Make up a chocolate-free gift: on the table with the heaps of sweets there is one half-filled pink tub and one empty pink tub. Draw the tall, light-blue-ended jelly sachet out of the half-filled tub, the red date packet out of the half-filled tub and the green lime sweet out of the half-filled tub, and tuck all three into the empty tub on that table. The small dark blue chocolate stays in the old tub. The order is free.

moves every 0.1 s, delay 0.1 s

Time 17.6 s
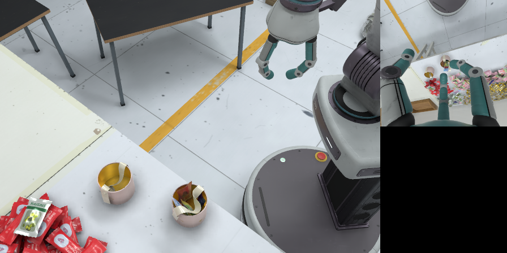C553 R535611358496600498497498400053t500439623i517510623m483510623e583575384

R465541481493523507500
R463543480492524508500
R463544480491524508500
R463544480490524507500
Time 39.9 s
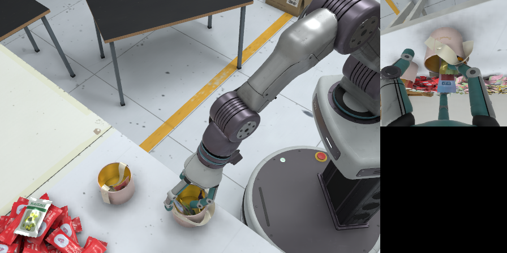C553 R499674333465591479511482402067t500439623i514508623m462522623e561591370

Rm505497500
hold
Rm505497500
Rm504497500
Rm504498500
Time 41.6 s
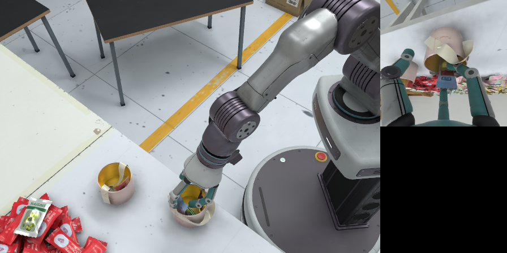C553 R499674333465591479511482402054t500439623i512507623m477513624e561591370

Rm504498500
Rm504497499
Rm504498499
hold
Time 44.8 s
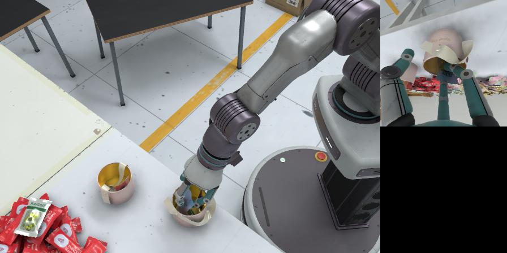C553 R499675333465591479511482402039t500439623i507504624m491505625e561591369

hold
hold
hold
hold
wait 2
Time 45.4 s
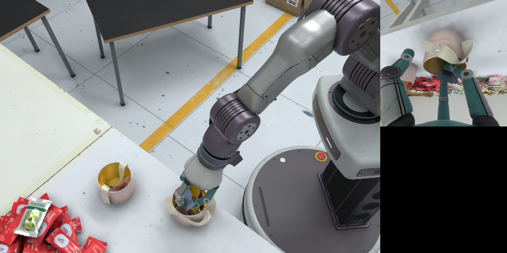C553 R499675333465591479511482402039t500439623i507504624m491505625e561591369

hold
hold
hold
hold
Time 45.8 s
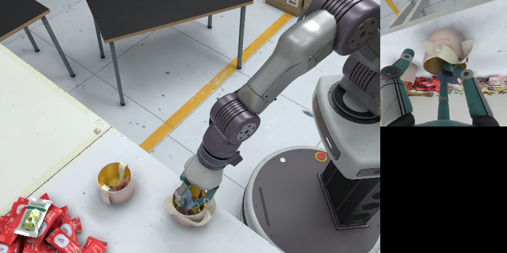C553 R499675333465591479511482402039t500439623i507504624m491505625e561591369

hold
hold
hold
hold
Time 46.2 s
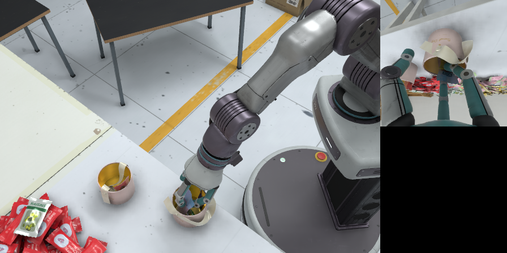C553 R499675333465591479511482402039t500439623i507504624m491505625e561591369

hold
hold
hold
hold
R501499502500499501500
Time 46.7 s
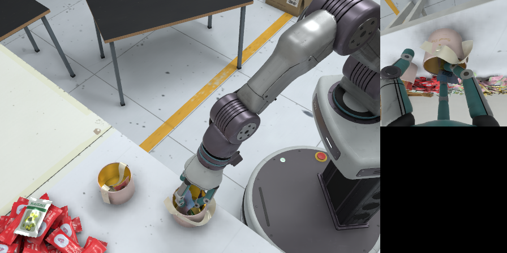C553 R499675333465591479511482402039t500439623i507504624m491505625e561591369

R501495502
R500491503
R500485503
R501481503
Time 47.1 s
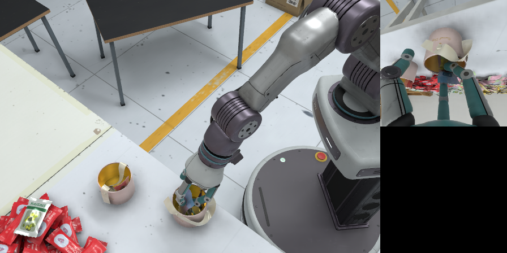C553 R500673333465591479512482402039t500439623i507504624m491505625e562590371

R502477503
R502474503
R502470503
R500468503
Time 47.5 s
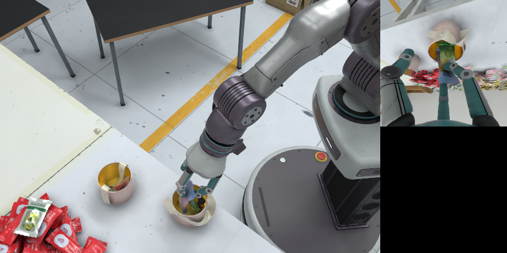C553 R500663334465591479512482402039t500439623i507504624m491505625e566586373

R494467505499503500500
R487469508498507500500
R475481514496513499500
R464494518495517499500
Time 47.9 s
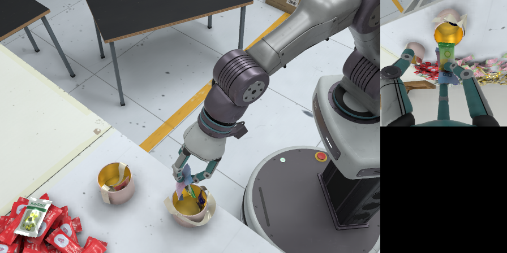C553 R497650336463591480506480402039t500439623i507504624m491505625e566586375

R459501520494519499500
R458502521493520500500
R459501522493520500500
R460502522493519500500
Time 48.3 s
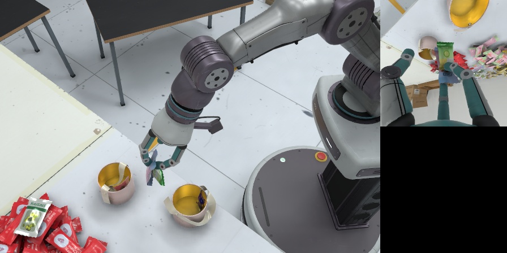C553 R480650343460590483478472406039t500439623i507504624m491505625e555594375

R462505520493518500500
R467509518494515500500
R478512512496510500500
R490512506
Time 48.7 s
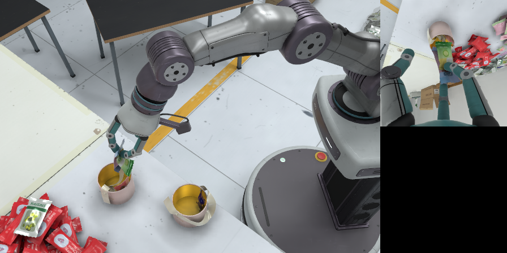C553 R466653350457589486456466417039t500439623i507504624m491505625e545606376

R497508503
hold
hold
hold
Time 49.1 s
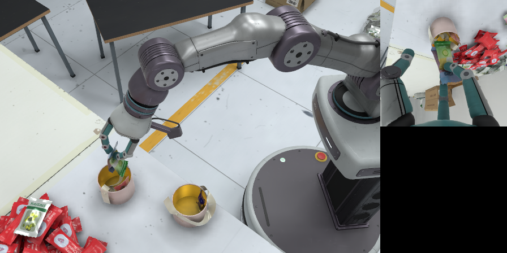C553 R464656351456589486455465418039t500439623i507504624m491505624e544607376

hold
R497500500498503501500
R493502498496506502500
R489505497494508503500
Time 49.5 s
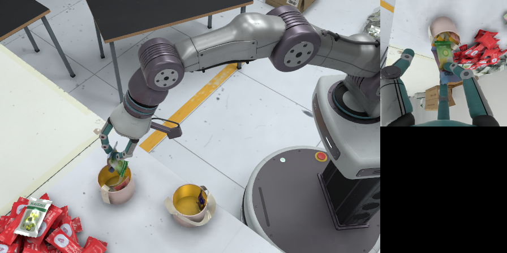C553 R463657351455588486453463420039t500439623i507504624m491505624e543608376

R489507496494509503500
R492512498496506501500
R496517500498503499500
R498520501500501498500
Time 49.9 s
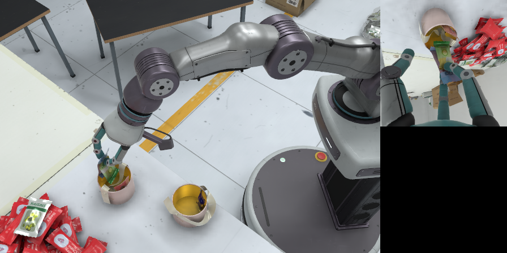C553 R459661349452586485446457427039t500439623i507504624m491505624e541613375

R500521502500500498500
R500519502501500498500
R500516502
R501513501500500499500
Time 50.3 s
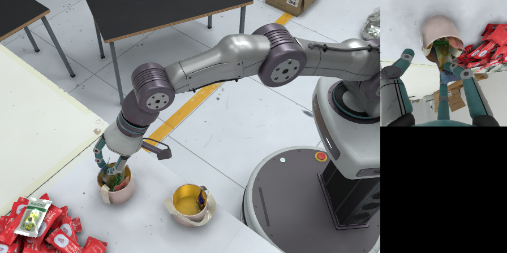C553 R458670349455588486445459427039t500439623i507504624m491505624e539617375

R501510501
hold
hold
R501499502
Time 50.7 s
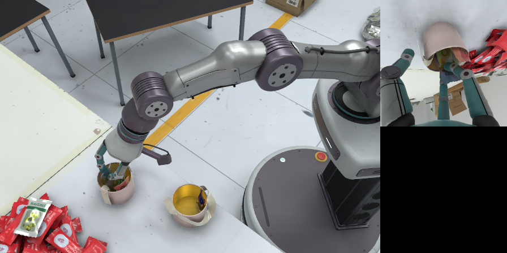C553 R458673349455588486444460427039t500439623i507504624m491505624e539618375

hold
hold
Ri503502500m497502500
hold
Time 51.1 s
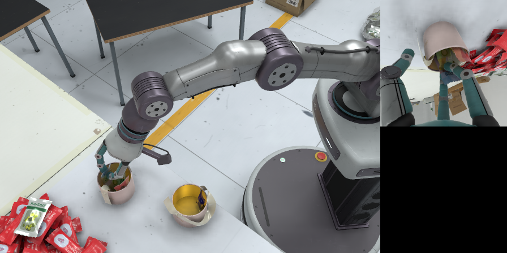C553 R458673349455588486444460427039t500439623i507504624m491505624e539618375

hold
Ri503502500m497502500
hold
Ri503502500m497502500
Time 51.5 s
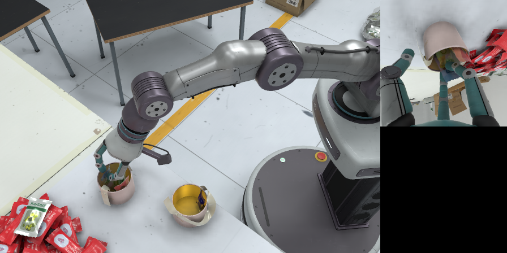C553 R458673349455588486444460427045t500439623i510506624m488507624e539618375

hold
Ri503502500m497502500
hold
Ri503502500m497502500
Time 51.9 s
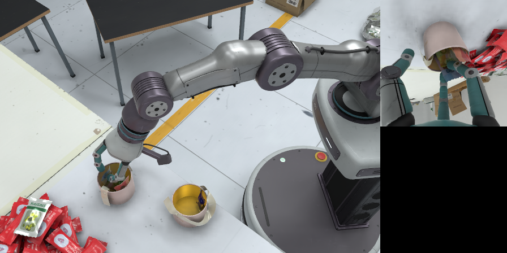C553 R458673349455588486444460427049t500439623i513508624m485509624e539618375

Rm498501499
Ri503501499m499500499
Ri503501499
Ri502501500
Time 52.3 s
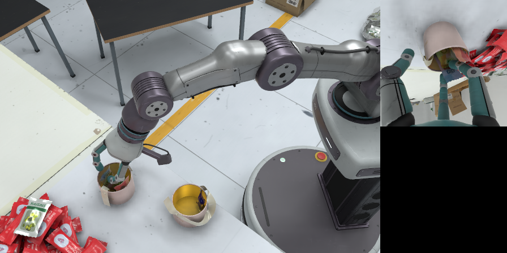C553 R458673349455588486444460427053t500439623i516509623m483510623e539618375

hold
hold
R503495502
R505489502
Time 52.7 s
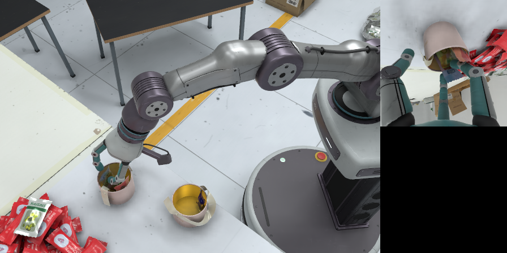C553 R458673349455588486444460427054t500439623i518510623m483510623e539617375

R507485503
R507484503
R507481504
R508478504
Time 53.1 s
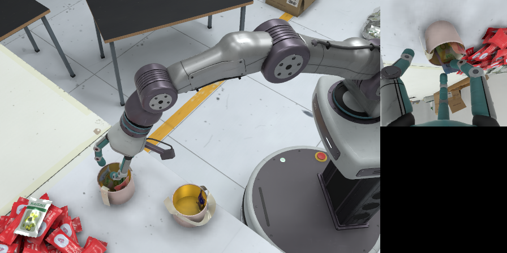C553 R461667350455588486444460427054t500439623i518510623m483510623e542611375

R510472504
R511467505
R511464505
R510465505
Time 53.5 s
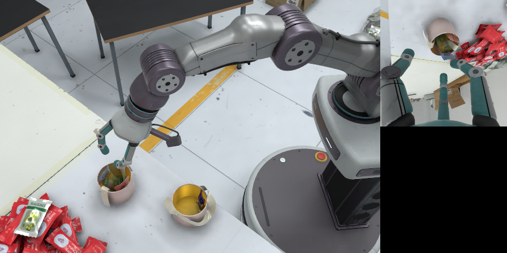C553 R465655351455588486444460427054t500439623i518510623m483510623e546604377

R508472503
R505481503
R503490502
hold
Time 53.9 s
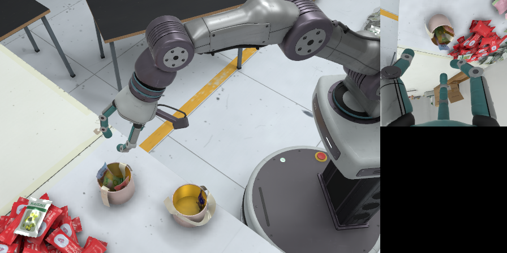C553 R467645352455588486444460427054t500439623i518510623m483510623e548601377

hold
hold
hold
hold
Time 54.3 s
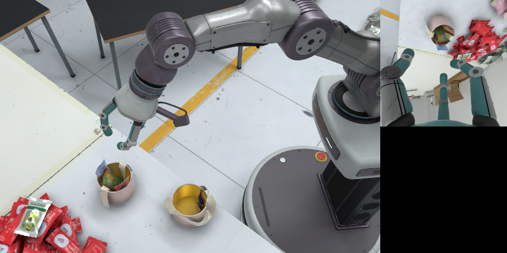C553 R467645352455588486444460427054t500439623i518510623m483510623e548601377

hold
hold
hold
hold
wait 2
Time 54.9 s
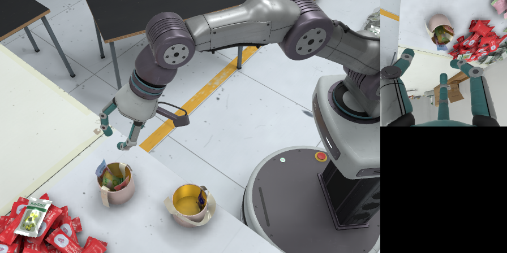C553 R467645352455588486444460427054t500439623i518510623m483510623e548601377

hold
hold
hold
hold
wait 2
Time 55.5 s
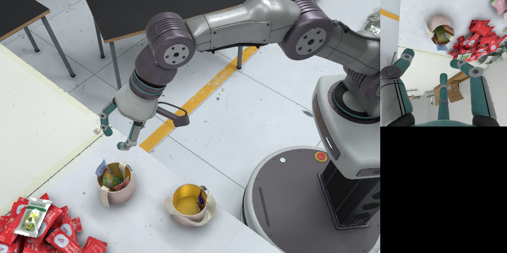C553 R467645352455588486444460427054t500439623i518510623m483510623e548601377

hold
hold
hold
hold
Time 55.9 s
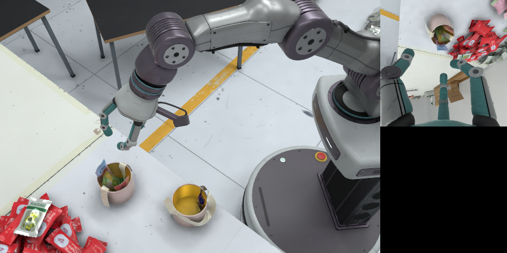C553 R467645352455588486444460427054t500439623i518510623m483510623e548601377

hold
hold
hold
hold
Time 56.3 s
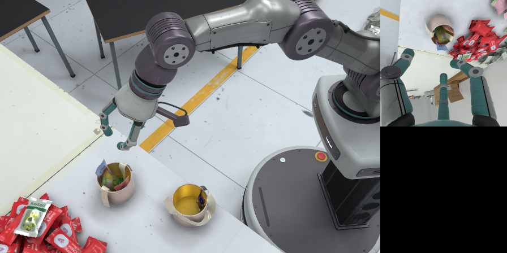C553 R467645352455588486444460427054t500439623i518510623m483510623e548601377

hold
hold
hold
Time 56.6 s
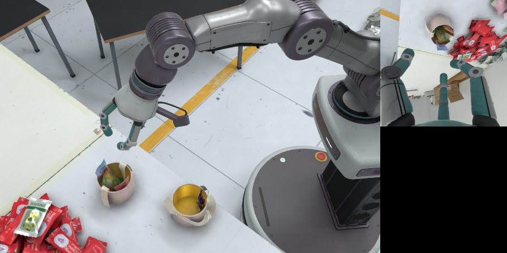C553 R467645352455588486444460427054t500439623i518510623m483510623e548601377

hold
hold
hold
hold
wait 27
done
